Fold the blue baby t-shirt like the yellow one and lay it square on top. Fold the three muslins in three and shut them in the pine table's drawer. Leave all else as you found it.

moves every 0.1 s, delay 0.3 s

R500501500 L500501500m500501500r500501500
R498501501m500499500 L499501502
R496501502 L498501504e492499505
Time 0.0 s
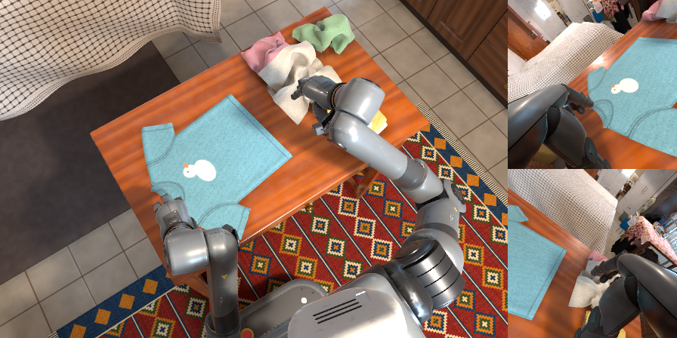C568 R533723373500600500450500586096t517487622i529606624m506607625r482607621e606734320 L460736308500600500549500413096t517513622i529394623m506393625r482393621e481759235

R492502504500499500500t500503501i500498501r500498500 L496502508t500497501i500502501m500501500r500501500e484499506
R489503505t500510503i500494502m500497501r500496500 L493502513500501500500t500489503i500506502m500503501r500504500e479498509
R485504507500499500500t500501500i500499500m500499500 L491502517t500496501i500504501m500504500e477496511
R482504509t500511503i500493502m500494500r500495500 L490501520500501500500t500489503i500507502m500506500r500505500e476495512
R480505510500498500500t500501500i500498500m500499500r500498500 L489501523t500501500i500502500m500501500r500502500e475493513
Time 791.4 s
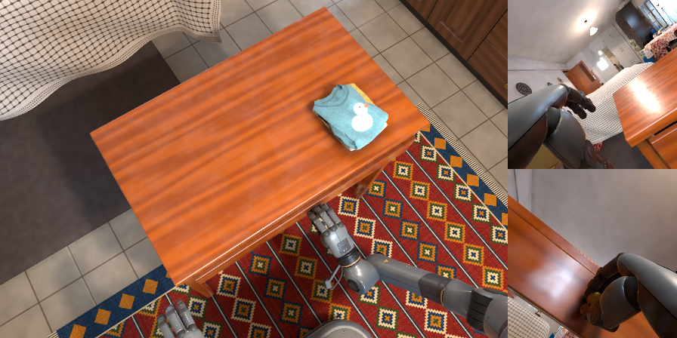C568 R540790327446526580485403521011t518534623i525558622m506564623r486560621e629743260 L463742254466582547548557434079t516501623i528406625m506405625r483406621e517732131

R498499506
R498499506
R498499506
R498499506
R498499506
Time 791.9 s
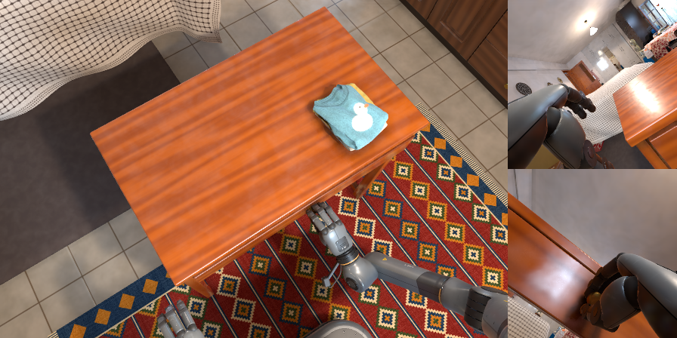C568 R539790328446526580485403521011t518534623i525558622m506563623r486560621e628743261 L463742254466582547548557434079t516501623i528406625m506405625r483406621e517732131

R498499506
R498499506
R498499506
R498499506
R498499506
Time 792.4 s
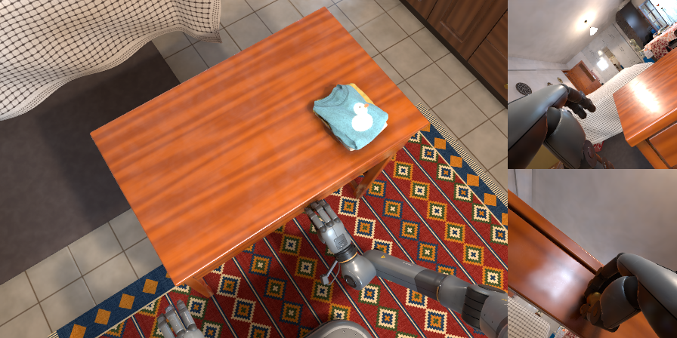C568 R538790330446526580485403521011t518534623i525558622m506563623r486560621e626743262 L463742254466582547548557434079t516501623i528406625m506405625r483406621e517732131

R498499506
R498499506
R498499506
R498499506
R498499506
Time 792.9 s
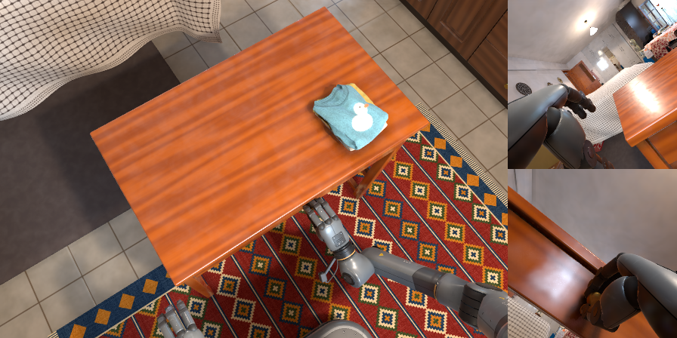C568 R537790332446526580485403521011t518534623i525558622m506563623r486560621e625743263 L463742254466582547548557434079t516501623i528406625m506405625r483406621e517732131

R497500507
R497500508
R500501501
R501501501t501517494i500498500m500499502
hold
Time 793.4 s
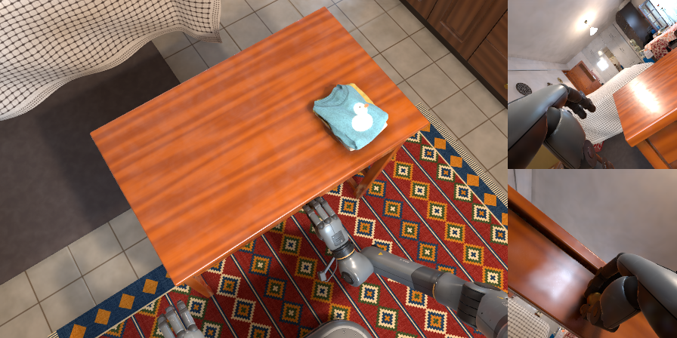C568 R537790332447525581485403521010t518533623i524557622m506563622r486560621e624743264 L464742254466582547548558434079t516501623i528406625m506405625r483406621e517732131

hold
hold
hold
R500502500500500500500
Ri500496498
hold
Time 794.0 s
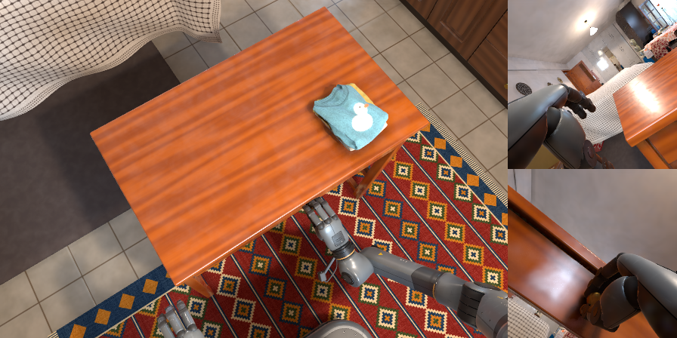C568 R537790332447525581485403521011t518533623i525558623m506563623r486560621e624743263 L463742254466582547548558434079t516501623i528406625m506405625r483406621e517732131

hold
Rt500512496i500496499
Rt500504499i500499500m500499500
Rt500499500i500501500m500501500
Rt500499500i500502500r500502500
Rt500498499i500503500m500503500r500503500
Rt500498500i500503501m500504501r500504500
Rt500498500i500504501m500504501
Rm500504500
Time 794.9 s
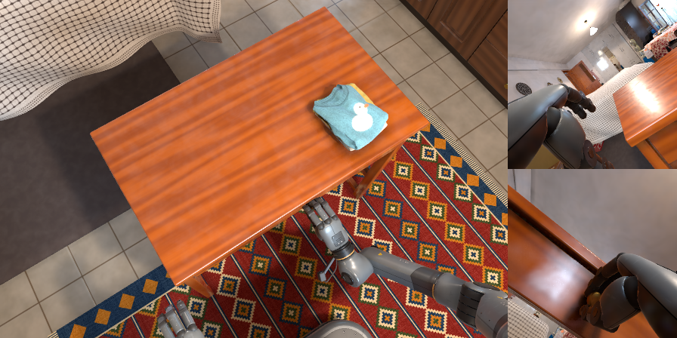C568 R537790332447525581486403520014t518532623i525560623m506564623r486561621e624743263 L464742254466582547548557434079t516501623i528406625m506405625r483406621e517732131

Rt500498500i500504500m500505500r500502500
Rt499494500i501510501m500508501r499507500
Rt499493500i501512501m500509502
Ri501513502m500509503
Rt499496501i501513502m500510503r500503500
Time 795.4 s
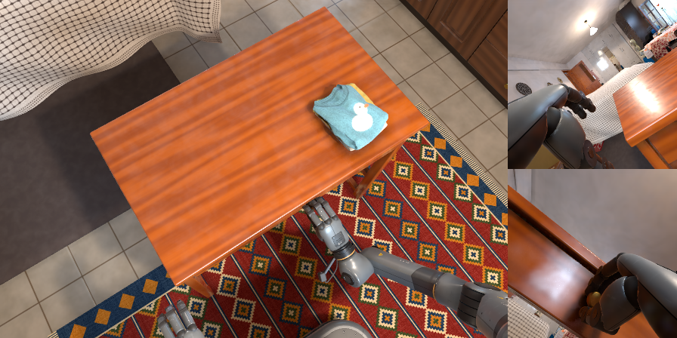C568 R537790332447525581485403521020t518529623i525563623m506568622r486566621e624743263 L464742254466582547548558434079t516501623i528406625m506405625r483406621e517732131

Rt499496500i501513501m500510502r500503500
Ri501512501m500510502
R497499504i501511501m500509502
R497499504
R499498503
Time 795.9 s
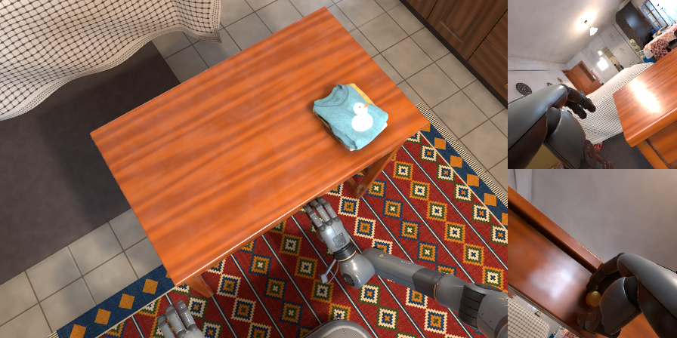C568 R538791331447525581485403521038t517521623i526574624m506576624r485573621e625743263 L464742254466582547548558434079t516501623i528406625m506405625r483406621e517732132

R501497501499500500500
R503499497
R506501492i500501500m500499500
R509501486i500497500m500494499
R511501483t500498501i500496500m500494499r500502500
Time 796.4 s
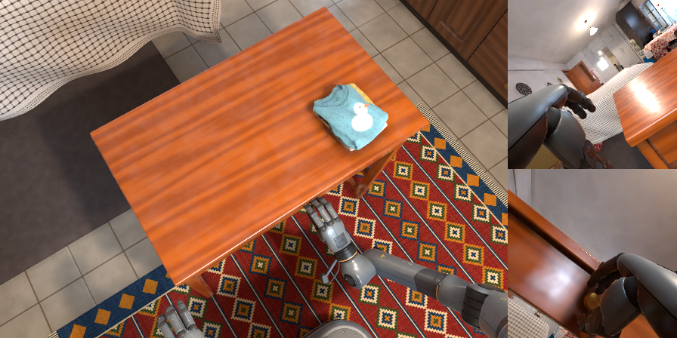C568 R538790330447526581486403521045t517520623i527581625m506581625r485574621e626743263 L464742254466582547548558434079t516501623i528406625m506405625r483406621e517732131

R511501482499499500500i500495500
R511500484498499499500i500501500r500502500
R512498485497500498500i500501500m500501500r500502500
R512496486497500498500t500498500i500501500m500502500r500502500
R512495487497500498500t500495500i500501500m500505500r500505500
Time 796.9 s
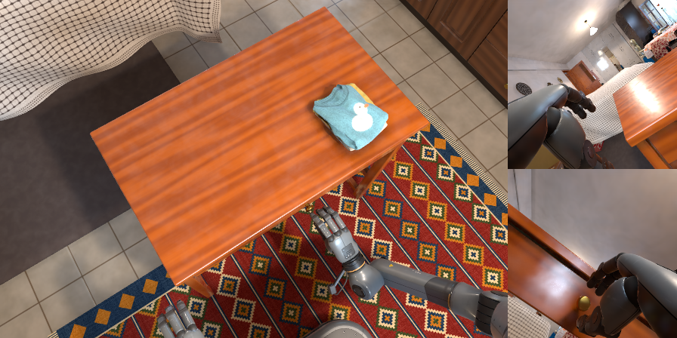C568 R543789322446527580485404522043t516518624i526578625m506576625r485576621e633742259 L463742254466582547548558434079t516501623i528406625m506405625r483406621e517732131

R512495487497500498500t500497500i500499500m500502500r500502500
R512494487497499499500t500494500i500504500m500505500r499506500
R511493488497499499500t500498500i500501500m500501500r500502500
R511493488497500498500t500493500i501506500m500506500r499506500e519491489
R512493488497500498500t500498500i500502500m500502500r500502500e519490488
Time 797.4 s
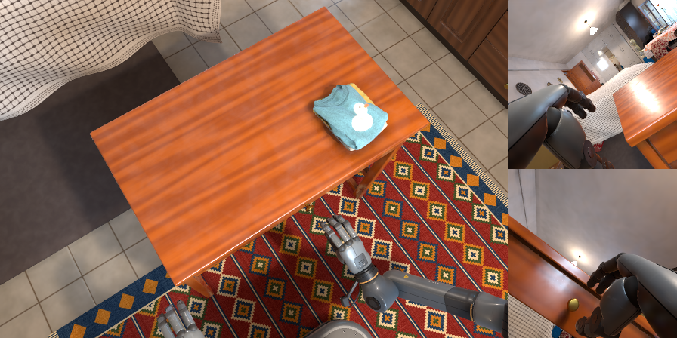C568 R550787315447534578481406529049t516514624i527580625m506580625r484580621e644739254 L464742254466582547548558434079t516501623i528406625m506405625r483406621e517732131

R512491488497501498500t500494500i501506500m500506500r499506500
R512490488496501497500t501497500i500503500m500503500r500503500
R512489488495501497500t501494500i501506500m500506500r499506500
R512488488495502497500i500503500m500503500r500503500
R512487488495502497500t500494500i500505500m500505500r500505500
